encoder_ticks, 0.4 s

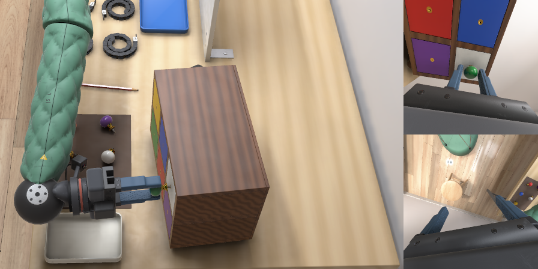R joints 107 27 -85 122 -71 93 -84, 541 48 400, 0 0 -100, 0 100 0, 110. L joints 77 40 -98 79 -3 -103 16, 986 465 165, 46 89 0, 3 -2 100, 36. Torso joints 676. Camera 1497 42 1222, -42 43 -80, 61 79 10
3268,2353,1083,3434,1246,3104,1094,110,2929,2504,936,2950,2009,877,2231,36,676

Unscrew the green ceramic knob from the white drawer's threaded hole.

3268,2353,1083,3435,1245,3103,1094,110,3025,2486,780,2954,2126,882,1687,36,677
